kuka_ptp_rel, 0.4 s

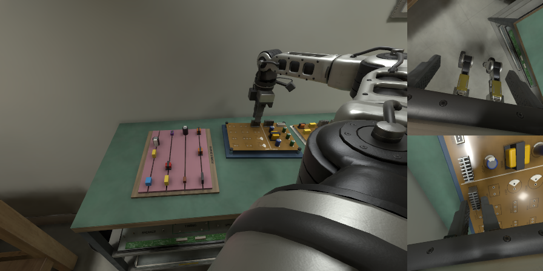R joints 81 95 -90 76 -87 81 -60, 304 -636 895, 0 0 -100, -64 77 0, 21. L joints 105 37 -91 111 -76 93 -106, 388 113 1022, 0 0 -100, 0 -100 0, 110. Torso joints 392. Base. Head -50 40. Camera 95 -65 1275, 49 -59 -64, -77 -64 0

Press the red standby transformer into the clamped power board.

R: PTP_REL {A1 -0.79, A2 0.25, A3 1.84, A4 11.10, A5 -1.60, A6 0.48, A7 -4.43}
R: GRIP(31.6)
